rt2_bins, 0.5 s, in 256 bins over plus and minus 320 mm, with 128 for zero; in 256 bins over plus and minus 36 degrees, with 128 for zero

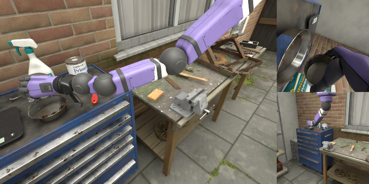R 675 -446 299, 2 -96 -29, 98 -3 18, 93, tips 15 -12 121, 21 103 119, 4 97 124, -13 93 120, -28 94 102. Base. Camera 672 176 601, -51 -62 -59, -75 66 -4

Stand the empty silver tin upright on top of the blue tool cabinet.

0 121 125 130 170 82 88 30 128 128 128 128 128 128 128 128 128 128 128 128 128 128 128 128 128 128
